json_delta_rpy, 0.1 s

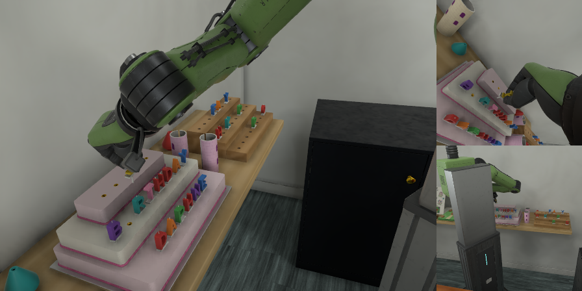R 260 -439 195, -30 -34 -89, 58 -81 12, 0, tips 15 37 124, 16 58 125, 7 45 65, -10 42 57. Base. Camera 379 36 478, -47 -74 -48, -83 56 -4

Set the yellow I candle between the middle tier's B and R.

{"base": {"forward": 0.0, "left": 0.0, "turn_left": 1.3}}
